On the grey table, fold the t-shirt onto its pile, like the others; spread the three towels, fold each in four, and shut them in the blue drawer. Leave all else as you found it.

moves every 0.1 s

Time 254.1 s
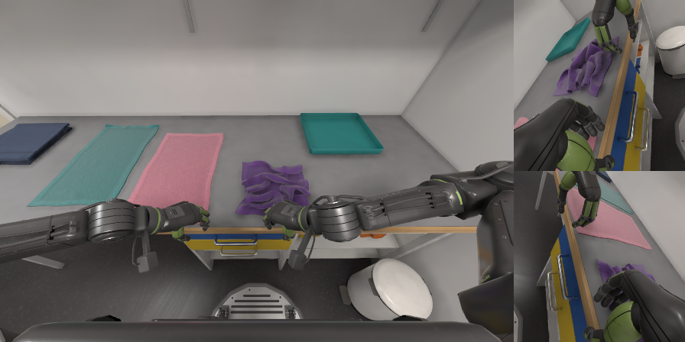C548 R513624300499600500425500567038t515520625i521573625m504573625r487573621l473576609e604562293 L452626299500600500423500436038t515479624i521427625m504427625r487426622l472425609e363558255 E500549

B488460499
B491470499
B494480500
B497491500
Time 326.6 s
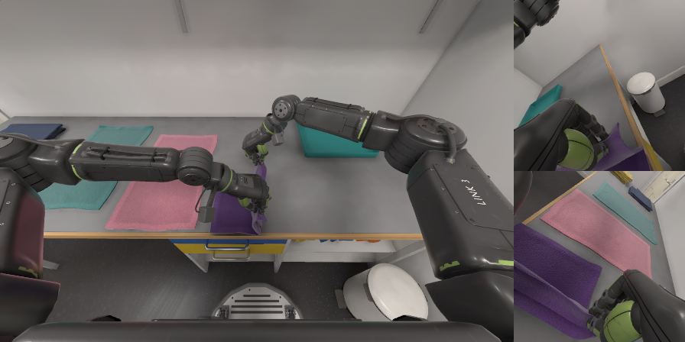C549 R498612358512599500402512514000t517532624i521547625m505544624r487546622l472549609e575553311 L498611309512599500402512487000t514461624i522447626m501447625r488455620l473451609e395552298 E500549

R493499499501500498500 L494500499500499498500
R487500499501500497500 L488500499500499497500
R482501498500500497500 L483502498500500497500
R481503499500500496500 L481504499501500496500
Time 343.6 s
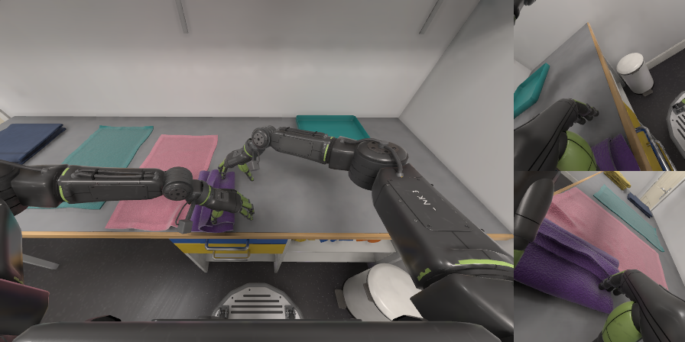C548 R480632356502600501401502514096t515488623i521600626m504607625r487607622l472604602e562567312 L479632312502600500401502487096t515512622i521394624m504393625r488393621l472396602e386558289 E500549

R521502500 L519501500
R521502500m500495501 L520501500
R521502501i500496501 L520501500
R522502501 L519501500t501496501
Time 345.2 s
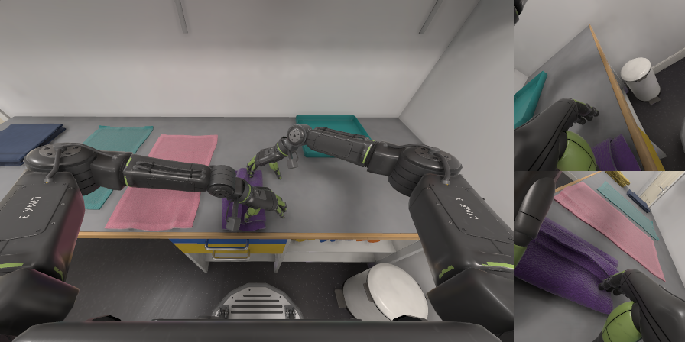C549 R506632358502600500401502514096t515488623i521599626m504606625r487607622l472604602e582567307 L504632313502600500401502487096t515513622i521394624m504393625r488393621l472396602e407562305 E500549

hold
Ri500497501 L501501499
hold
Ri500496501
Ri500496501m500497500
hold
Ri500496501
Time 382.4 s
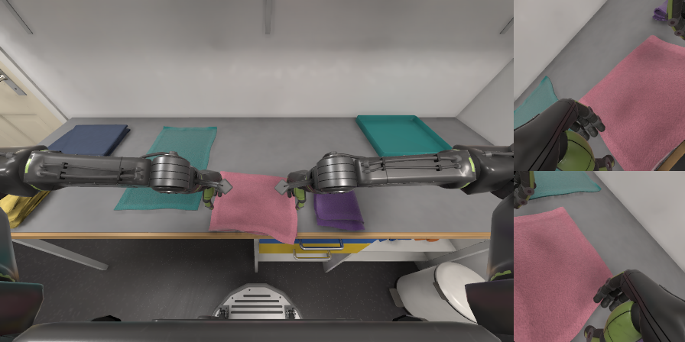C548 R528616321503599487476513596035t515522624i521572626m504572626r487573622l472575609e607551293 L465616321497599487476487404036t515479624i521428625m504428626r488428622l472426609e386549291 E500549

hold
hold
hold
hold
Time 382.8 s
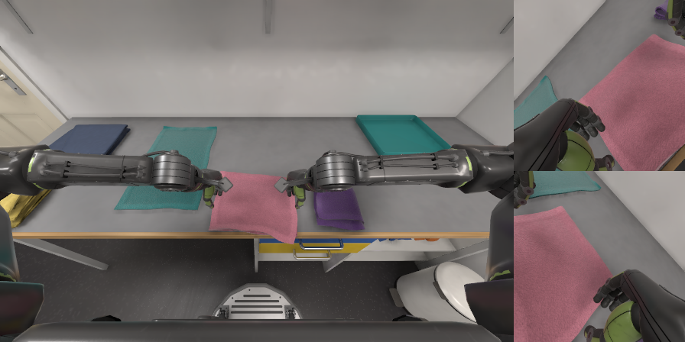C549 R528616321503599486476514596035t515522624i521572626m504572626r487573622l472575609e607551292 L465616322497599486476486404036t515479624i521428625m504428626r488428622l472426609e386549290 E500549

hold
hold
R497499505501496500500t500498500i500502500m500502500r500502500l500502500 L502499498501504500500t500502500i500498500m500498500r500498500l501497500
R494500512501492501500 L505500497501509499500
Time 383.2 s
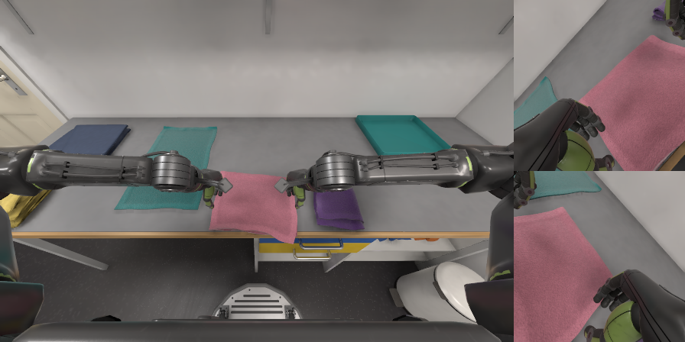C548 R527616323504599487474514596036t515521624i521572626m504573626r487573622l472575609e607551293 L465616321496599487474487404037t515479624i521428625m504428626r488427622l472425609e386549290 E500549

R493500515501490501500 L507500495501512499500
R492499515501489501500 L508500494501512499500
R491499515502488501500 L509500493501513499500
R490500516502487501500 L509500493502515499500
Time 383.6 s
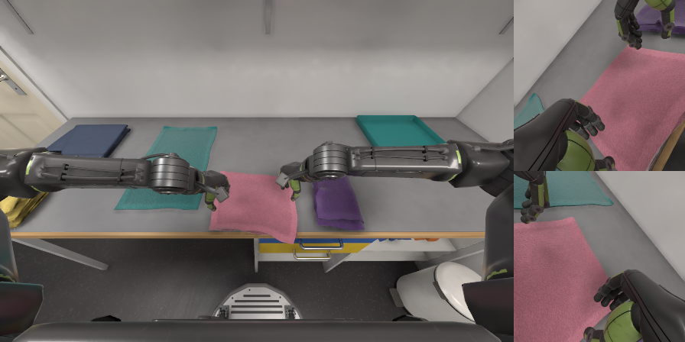C549 R524616330504599489458512590039t515520624i521574626m504574626r487575622l472576609e605551294 L469617319496599489456488411040t515481624i521426625m504426626r488426622l473423609e385550289 E500549

R489501517502487501500 L510500493502516499500
R488500518502486501500 L511501493502516499500
R487501518502485502500 L513502492502517499500e503499503
R487501518503484502500 L514502492502518499500e503496504
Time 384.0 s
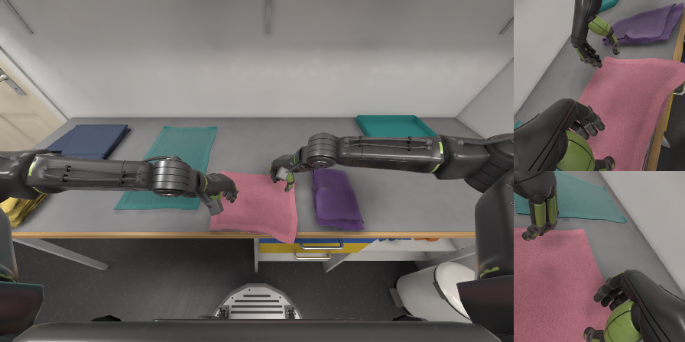C549 R518617338505600492439509579039t515520624i521574626m504574626r487575622l472576609e602551297 L474618316495600493435492425040t515481624i521426625m504426626r488426622l473423609e386550290 E500549

R487502517503484501500 L514501493502518499500
R486502516502484501500 L514502493502517499500
R485503516502484502500e486501511 L514503493501517498500
R485504516502485502500 L515505493501518498500
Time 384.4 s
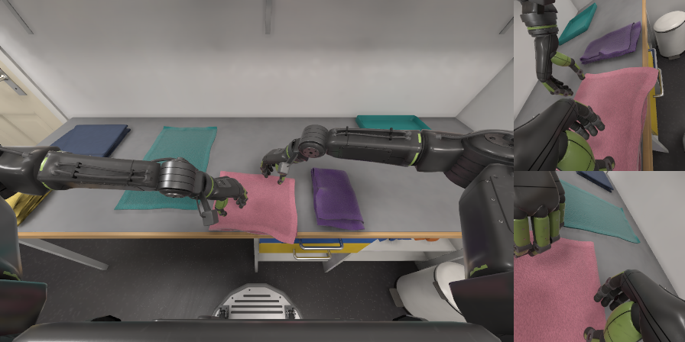C549 R512619346504600496422505562039t515520624i521574626m504574626r487575622l472576609e596552301 L480619314496600497417495445040t515481624i521426625m504426626r488426622l473423609e388549292 E500549

R485506515502485502500 L515507493501518498500
R484508513501485502500 L515509493501516498500
R485510511501485501500 L515510494501515498500
R485510510501486501500 L515510494500515499500
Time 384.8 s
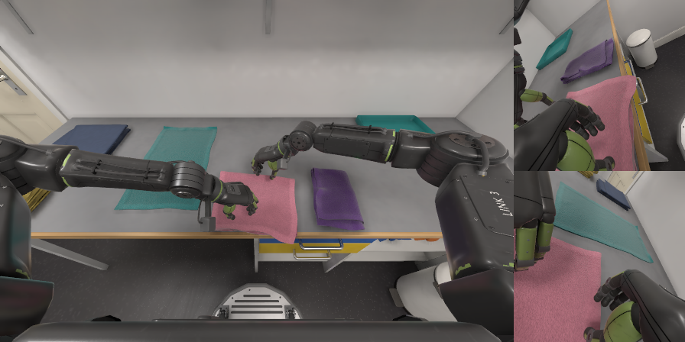C549 R505623352502600498409503542039t515520624i521574626m504574626r487575622l472576609e589557305 L487623311498600499405498468040t515481624i521426625m504426626r488426622l473423609e392551296 E500549

R486511509501487502500 L514510495500514499500
R488511508501488502500 L514510495501513499500
R489510507502490501500 L513510495501512499500
R490508506502491501500 L511509496500510499500e512501509
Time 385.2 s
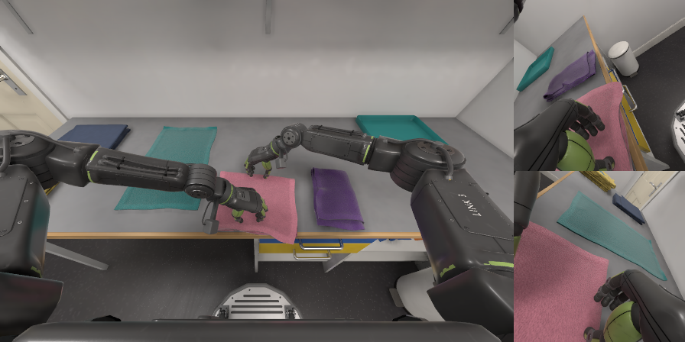C549 R499628356500600500403500526039t515520624i521574626m504574626r487575622l472576609e581564308 L493628309499600500401499488040t515481624i521426625m504426626r488426622l473423609e399552300 E500549

R494504503 L506504497500506499500e509498505
R498500500500498500500 Le501500501
hold
L500499499
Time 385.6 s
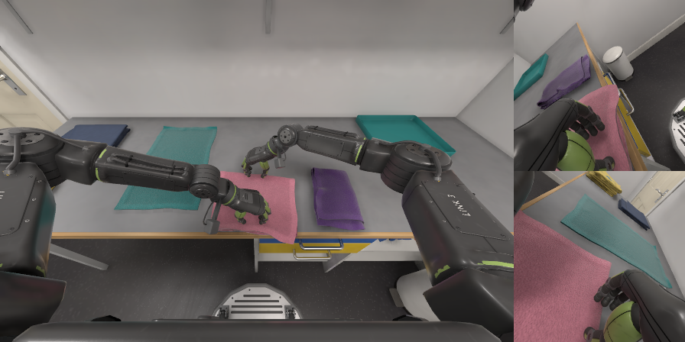C549 R498629357500600500402500520039t515520624i521574626m504574626r487575622l472576609e578566308 L494629309500600500400500493040t515481624i521426625m504426626r488426622l473423609e400552302 E500549

hold
hold
R501499500
R502499500
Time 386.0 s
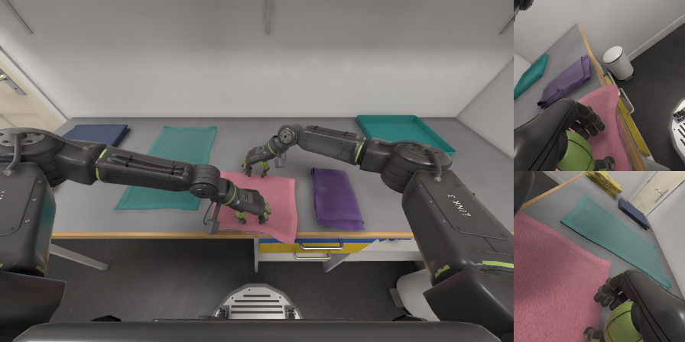C549 R498629358500600500402500520039t515520624i521574626m504574626r487575622l472576609e578566308 L494629309500600500400500493040t515481624i521426625m504426626r488426622l473423609e400552302 E500549

hold
hold
hold
R500503499 L500503499
R499506499500499500500 L500507499
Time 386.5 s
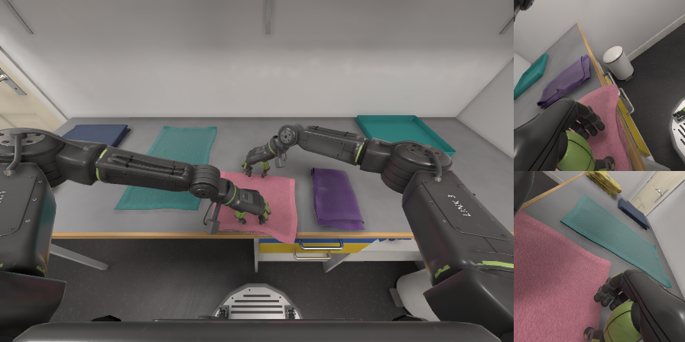C549 R498630358500600500402500520039t515520624i521574626m504574626r487575622l472576609e578566308 L494630309500600500400500493040t515481624i521426625m504426626r488426622l473423609e400552302 E500549

R499507498500498500500 L500508499
R500507498 L500508500
R500507499500499500500 L501508499
R500507499500498500500e496501501 L501507499
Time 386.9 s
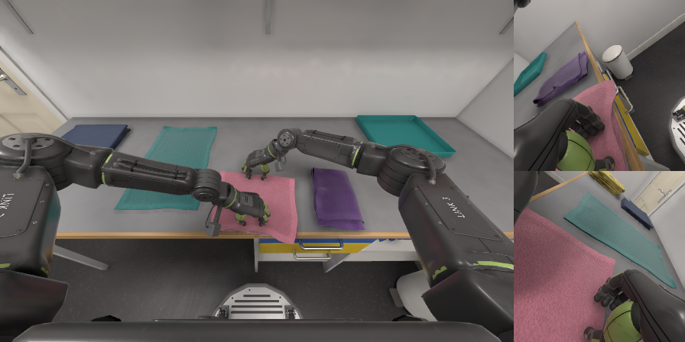C549 R498633358500600500402500518039t515520624i521574626m504574626r487575622l472576609e577569308 L494634309500600500400500493040t515481624i521426625m504426626r488426622l473423609e401555302 E500549

Re497500501 L500504499
Rm500501500 Lm500499500
Ri500501500 Lt501499500
Li500499500
Rt500505500i500494500m500495500r500495500l500496500 Lt501495500i500504500m500504500r500505500l500504500
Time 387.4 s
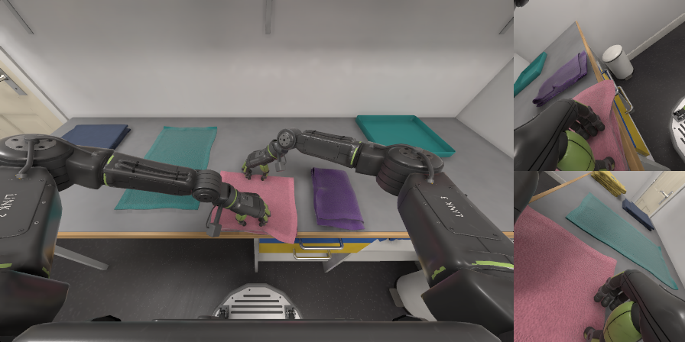C548 R498634358499600500401499517038t515520624i521573626m504574625r487575622l472576609e577568309 L494634309500600500400500493040t515481624i521427625m504427625r488426622l473423609e401555302 E500549

hold
Ri500494500m500495500r500495500l501496500 Li500505500m500505500r500505500l500504500
Rt500505500i500493500m500495500r500495500l501495500 Lt500495500i500505500m500505500r500505500l500504500
Rt500505500i500493500m500495500r500495500l500495500 Lt500495500i500505500m500505500r500505500l500504500
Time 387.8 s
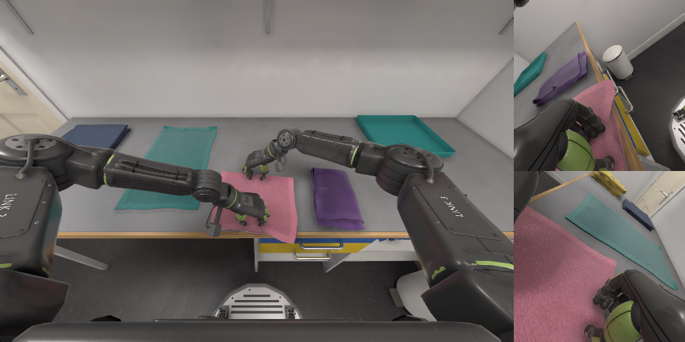C548 R498634358499600500401499517031t515523625i521568626m504569625r487569622l473571610e577568309 L494634309500600500400500493035t515480624i521430626m504431625r488432622l473428609e401555303 E500549

Rt500506500i500492499m500495500r500495500l500495500 Lt500494500i500506500m500505500r500505500l500505500
Rt500507500i500491499m500494500r500495500l500495500 Lt500499500i500506500m500505500r500505500l500505500
Rt500507499i500492499m500494500r500495500l500494500 Li500507500m500505500r500505500l500505500
Rt500503499i500493499m500494499r500495500l500494500 Li500507500m500505500r500506500l500505500
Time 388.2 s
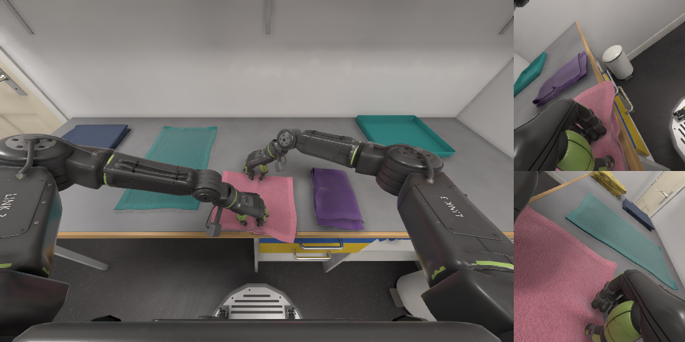C548 R498634358499600500401499517022t515525625i521560626m504563626r487562622l472565610e577568309 L495634309501600500400501493030t514479625i521435626m504436626r488438622l473434609e401555303 E500549

Ri500493499m500494499r500495500l500494500 Li500508500m500506500r500506500l500505500
Ri500494500m500494500r500495500l500494500 Li500509499m500506500r500506500l500505500
Ri500494500r500494500l500494500 Li500510499m500506500r500506500l500505500
Ri500493500m500494500r500494500l500494500 Li500509499m500506500r500506500l500506500
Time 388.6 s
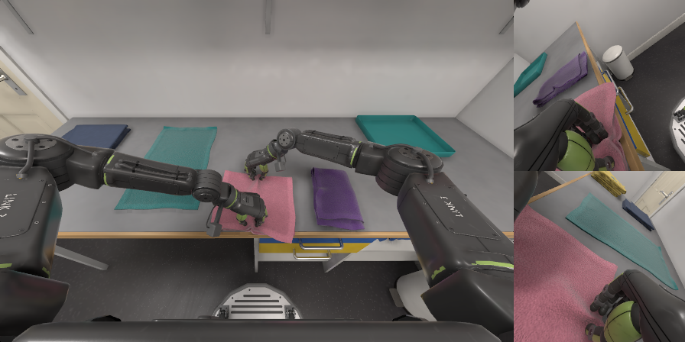C548 R497634358499600500401499517017t515525625i521556626m504558626r487556622l472557610e577568309 L495634309501600500400501493023t514480625i521442626m504442626r488445622l472440609e401555303 E500549

Ri500492498m500493499r500494500l500494500 Li500508499m500506500r500506499l500506500
Ri500492498m500493499r500494500l500494500 Li500509498m500507499r500506499l500506500
Rm500493499r500495500 Lm500507499l500506500
Rm500493499 Lm500506499l500505500
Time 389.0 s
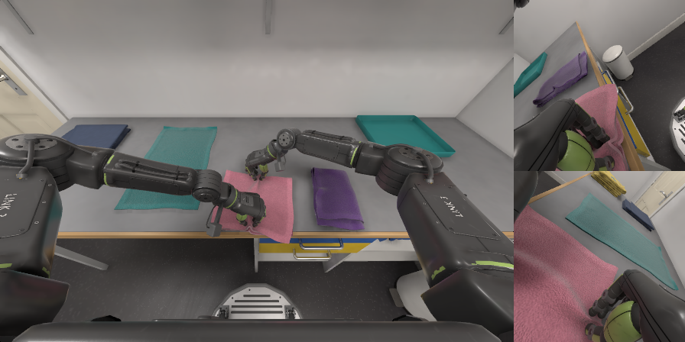C548 R497634358499600500401499517011t515525625i521548625m504553626r487548622l472550610e577568309 L495634309501600500400501493015t515480625i521450625m504449626r487451622l472448610e401555303 E500549

Rt500512498i499495498m500496498 Lt501485498i499506498m500502499r500502500
Rt502529491i498487494m501492495 Lt503467491i498514494m501507496
Rt505543481i497479489m501488493 Lt505452480i497523488m501511493
Rt506545477i497477487m501487493 Lt507453477i497524486m501513493
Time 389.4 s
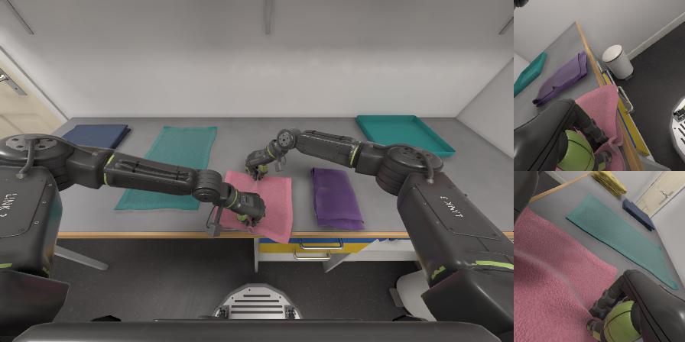C548 R497634358500600500401500517002t515531624i521546624m503550625r487547622l472549610e577568309 L495634309500600500400500493005t514471624i520453625m505451625r487453622l472451610e401555303 E500549

Rm502487493 Lm500513493
Rt506544476m502487493 Lt507456477i497524486m498514493
Rt506544476m501486493
Rt506545476m502486493 Lt507456477m501515492
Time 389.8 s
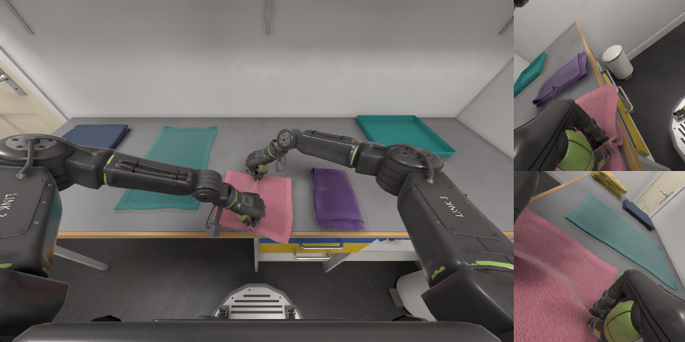C548 R498634358500600500401500517001t516532624i521546624m503549625r487547622l472549610e577568309 L495634309500600500400500493003t514470624i521452625m504451626r487453622l472451610e401555303 E500549

hold
Rm502486492
Rt506545475m502485492 Lt508455477
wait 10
R500500499 L499500500
R500497499 L499497500
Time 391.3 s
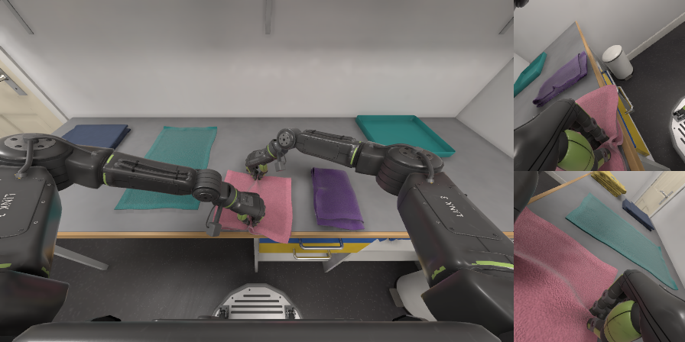C548 R497633358500600500401500517001t516532624i521547625m504549626r487547622l472549610e577568309 L494634309500600500400500493003t514469624i521452625m503451626r487453622l472451610e401555302 E500549

R499493500 L499493500
R498489501 L499488500e499490500
R496485501501500500500e498497501 L499485500t507456476e498488499
R495482501e496492503 L498483501500499500500e497488498
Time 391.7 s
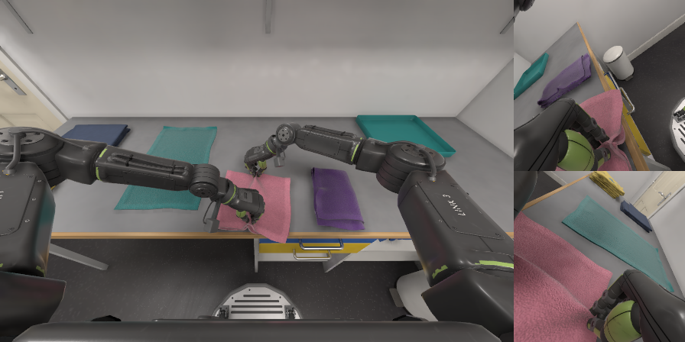C549 R496629358500600500401500517001t516532624i521547625m504548626r487547622l472549610e576567309 L494629310500600500400500493003t514468624i521451625m503451626r487453622l472451610e400552302 E500549

R494481502500499500500e493489504 L497481502
R493480504500498500500 L496480502500499500500
R492479504 L495479503500498500500
R492479504500499500500 L494479504
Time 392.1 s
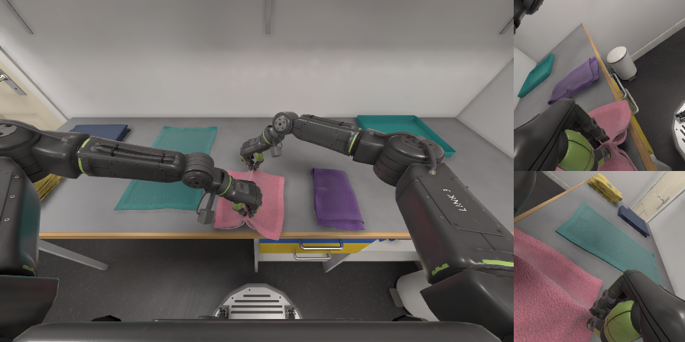C549 R493620360500600500401500515001t516532624i521547625m504548626r487547622l472549610e574562310 L492620312500600500400500490002t514468624i521451625m503451626r487453622l472451610e398547300 E500549

R492480504500499500500 L494480503
R493483503500499500500 L495484503500499501500
R496489501 L498490502
L499496500
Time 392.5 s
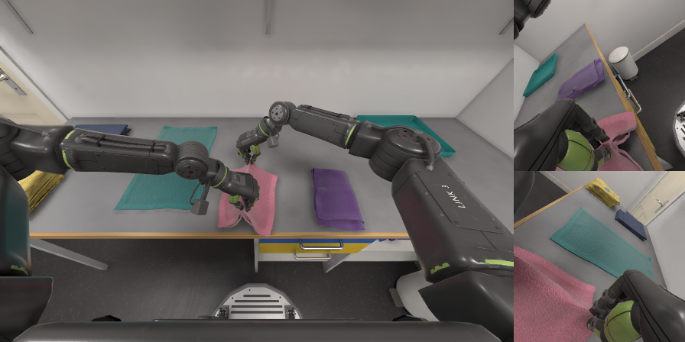C549 R491615362500600500401500514001t516532624i521547625m504548626r487547622l472549610e571560312 L490615313500600500401500489002t514468624i521451625m503451626r487453622l472451610e396543298 E500549

hold
R500499499
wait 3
R500499498
hold
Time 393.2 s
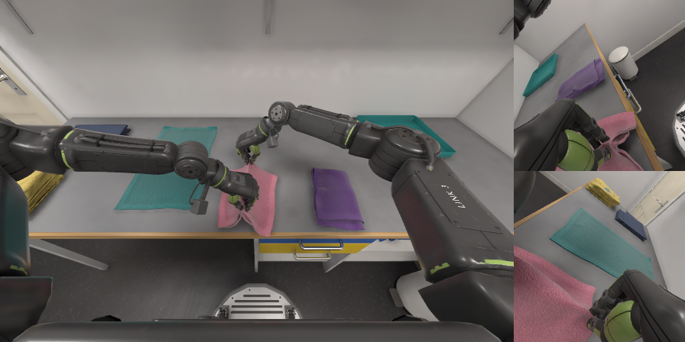C549 R490615362500600500401500514001t516532624i521547625m504548626r487547622l472549610e570560311 L490615313500600500401500489002t514468624i521451625m503451626r487453622l472451610e395543297 E500549

hold
hold
R498493500 L499493500
R495486501 L496487501500499500500
R493481502 L493482501
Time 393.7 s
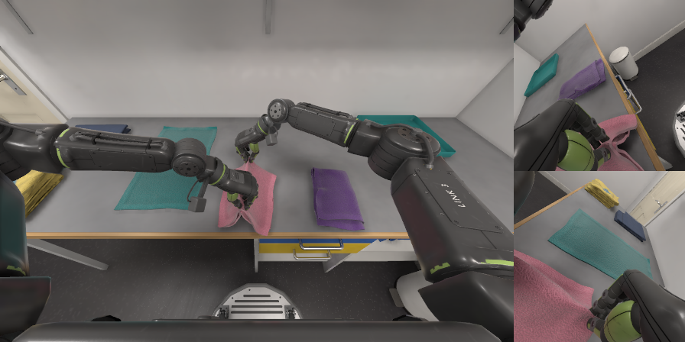C549 R489612362499600500401499514001t516532624i521547625m504548626r487547622l472549610e569558312 L489612313500600500401500489002t514468624i521451625m503451626r487453622l472451610e394542296 E500549

R493480502 L492480501
R492478502 L492479502500499500500
R491478502e487487503 L493478502e493490492
R492478503e487486502 L493478502500499500500e494490492
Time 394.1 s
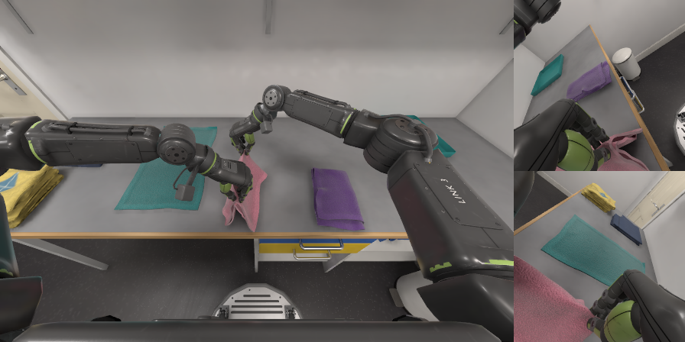C549 R485604364500600500401500514001t516532624i521547625m504548626r487547622l472549610e565554313 L485604315500600500401500487002t514468624i521451625m503451626r487453622l472451610e390539292 E500549

R493480502 L493480502
R493482501 L494482502500499500500
R494485501 L495485501
R498491500 L497491500
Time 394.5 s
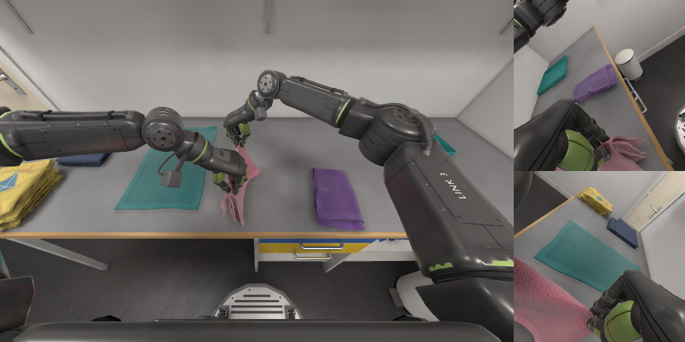C549 R482596365500600500401500514001t516532624i521547625m504548626r487547622l472549610e561549313 L482596316500600500401500486002t514468624i521451625m503451626r487453622l472451610e388536289 E500549

hold
hold
R501499499
hold
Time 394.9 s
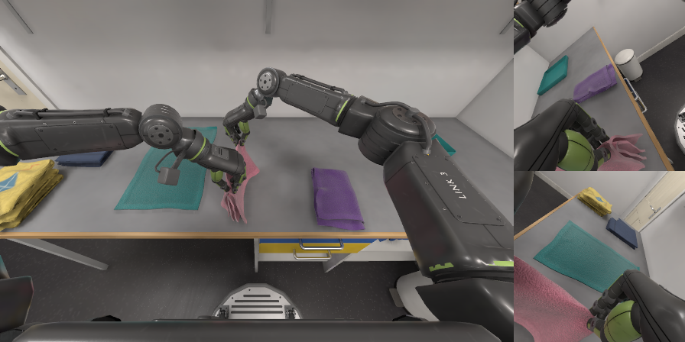C549 R482595365500600500401500514001t516532624i521547625m504548626r487547622l472549610e561549313 L482595316500600500401500486002t514468624i521451625m503451626r487453622l472451610e388536289 E500549

hold
hold
hold
hold
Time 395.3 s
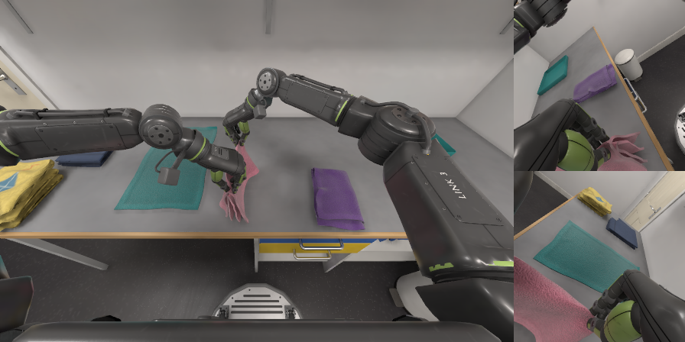C549 R482595365500600500401500514001t516532624i521547625m504548626r487547622l472549610e561549313 L482595316500600500401500486002t514468624i521451625m503451626r487453622l472451610e388536289 E500549

hold
hold
hold
hold
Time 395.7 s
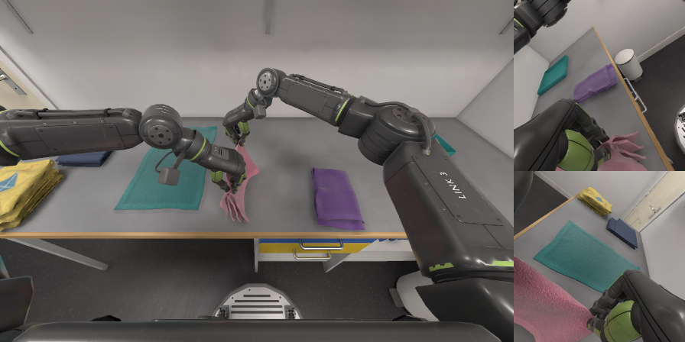C549 R482595365500600500401500514001t516532624i521547625m504548626r487547622l472549610e561549313 L482595316500600500401500486002t514468624i521451625m503451626r487453622l472451610e388536289 E500549

hold
hold
hold
hold
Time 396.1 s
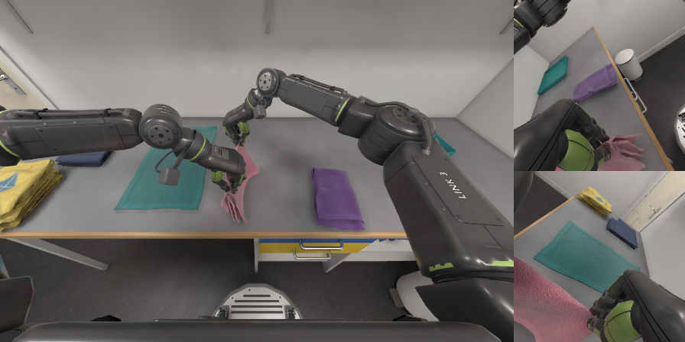C549 R482595365500600500401500514001t516532624i521547625m504548626r487547622l472549610e561549313 L482595316500600500401500486002t514468624i521451625m503451626r487453622l472451610e388536289 E500549

hold
hold
hold
hold
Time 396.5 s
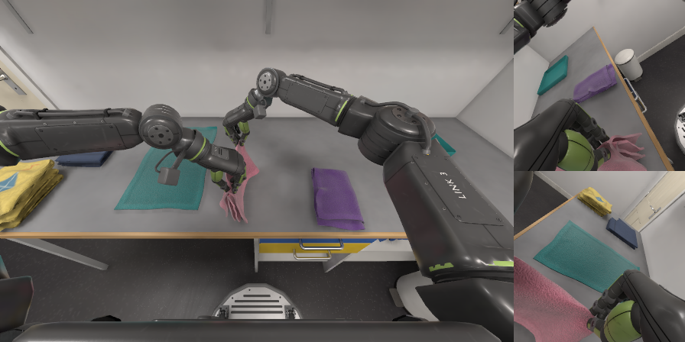C549 R482595365500600500401500514001t516532624i521547625m504548626r487547622l472549610e561549313 L482595316500600500401500486002t514468624i521451625m503451626r487453622l472451610e388536289 E500549

hold
hold
hold
hold
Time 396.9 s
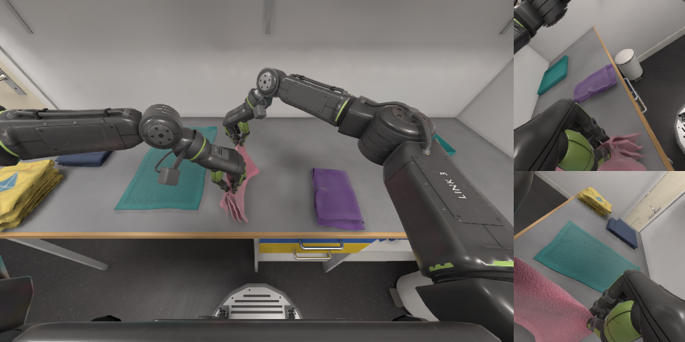C549 R482595365500600500401500514001t516532624i521547625m504548626r487547622l472549610e561549313 L482595316500600500401500486002t514468624i521451625m503451626r487453622l472451610e388536289 E500549

hold
hold
hold
hold
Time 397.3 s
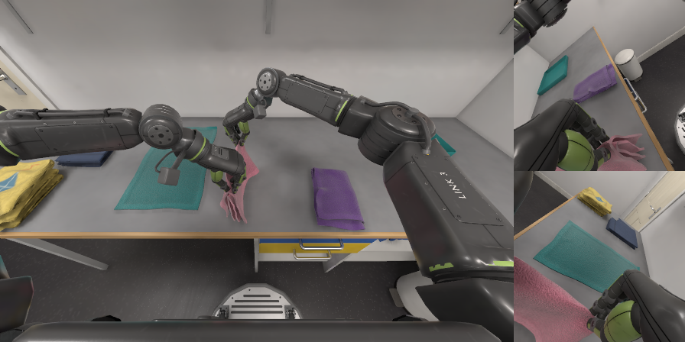C549 R482595365500600500401500514001t516532624i521547625m504548626r487547622l472549610e561549313 L482595316500600500401500486002t514468624i521451625m503451626r487453622l472451610e388536289 E500549

hold
hold
hold
hold
hold
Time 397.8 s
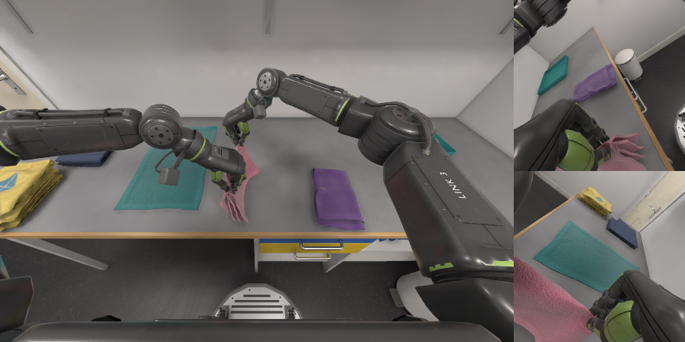C549 R482595365500600500401500514001t516532624i521547625m504548626r487547622l472549610e561549313 L482595316500600500401500486002t514468624i521451625m503451626r487453622l472451610e388536289 E500549

R501499499500499504500 L501500499500500505500
R501500499500499509500 L501501498500500509500
R502501499500500512500 L502501498500500512500
R501501499500501513500 L501501499500499514500
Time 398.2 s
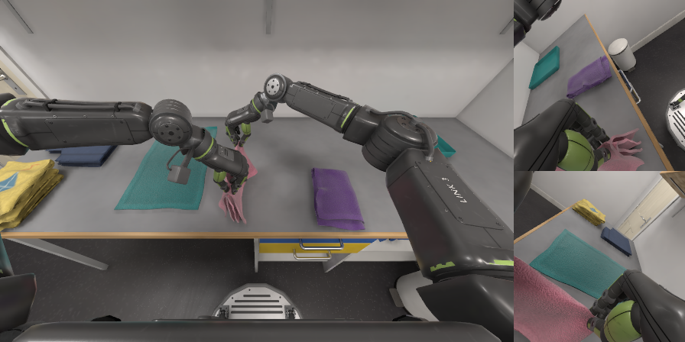C549 R481596365486599500402486514001t516533624i521548625m504548626r487547622l472549610e565553313 L481596316486599500402486486002t513469624i521452625m503452626r487453622l472451610e392533292 E500549

R500502499500500515500 L500502498500499515500e523481512
R500502498500500516500 L500503498500500516500t508455476
R500503498500500516500 L500503498500500516500
R500503499500500516500 L500503498500500516500
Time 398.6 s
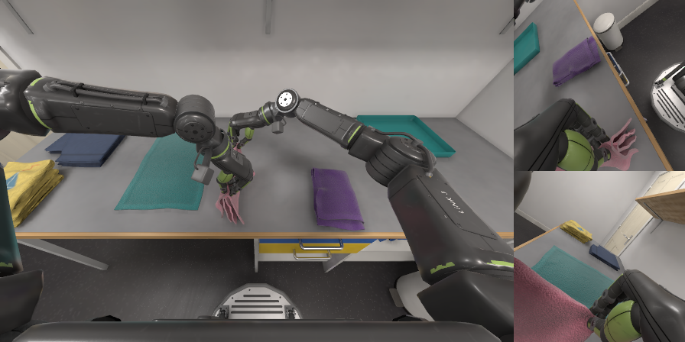C549 R480598365463593500408464514000t516533624i521548625m504549626r487547622l472549610e571564311 L480598316464593499408464486002t513469624i521452625m503452626r487453622l472451610e402525297 E500549

R500503499500500515500 L500502498500500515500
R500502499500500514500e504522494 L500502498500500514500
R499502498500500512500 L499502498500500513500
R500502499500500510500 L499502499500501511500
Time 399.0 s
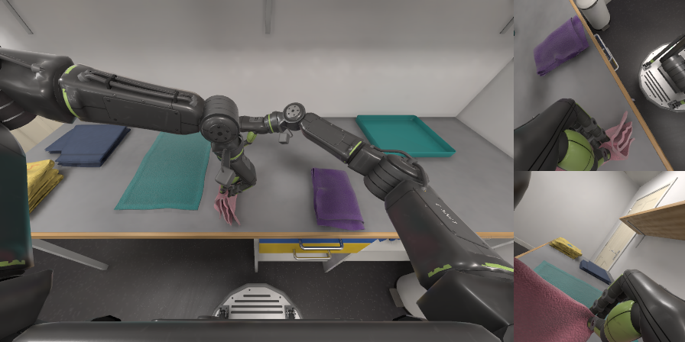C549 R478598365446584500417446514000t516533624i521549625m504549626r487547622l472549610e573574308 L478598316445584500417446486002t513469624i521452625m503452626r487453622l472451610e413521301 E500549

R500500499500500506500
L500499499500500502500
hold
L500499498
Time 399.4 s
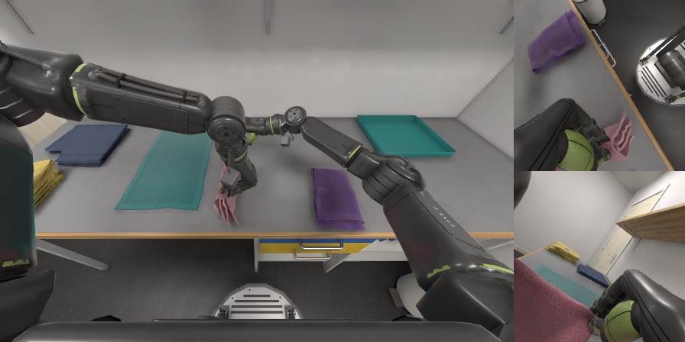C549 R478599365443582500419443514000t516534624i521549625m504549627r487547622l472549610e573577307 L478599316443582500419443486002t513469624i521452625m503452626r487453622l472451610e416520302 E500549

hold
hold
hold
hold
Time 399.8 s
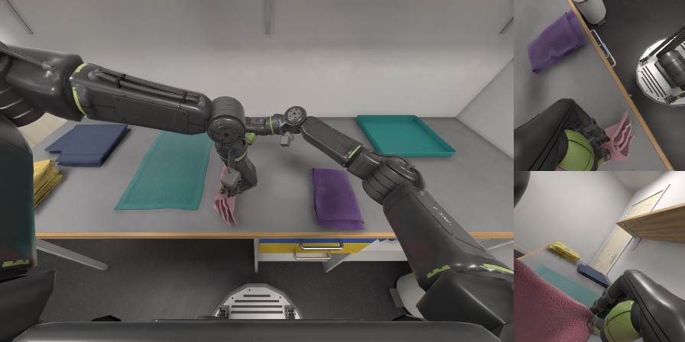C549 R478599365443582500419443514000t516534624i521549625m504549627r487547622l472549610e573577307 L478599316443582500419443486002t513469624i521452625m503452626r487453622l472451610e416520302 E500549

hold
hold
hold
hold
